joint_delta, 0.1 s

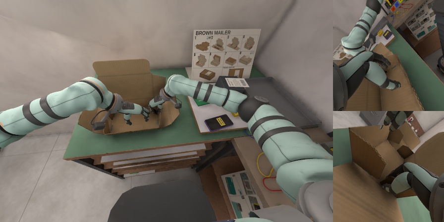R joints 70 38 -61 86 108 -67 -17, 512 -15 16, 1 0 -100, 4 100 0, 0, tips 11 31 103, 17 41 103, 2 41 104. L joints 64 56 -50 122 102 -73 15, 413 62 103, 1 -2 -100, -19 98 -2, 53, tips 12 -6 105, 18 -72 105, 3 -71 105. Torso joints 209. Base. Head -8 44. Camera 157 -11 502, 59 -10 -80, -14 -99 2

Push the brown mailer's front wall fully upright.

R492497498496489508495501t505524489i499488493m503491496 L491487478574435498592490t501495500i500503500m500502500 T499 B500500500 E500500
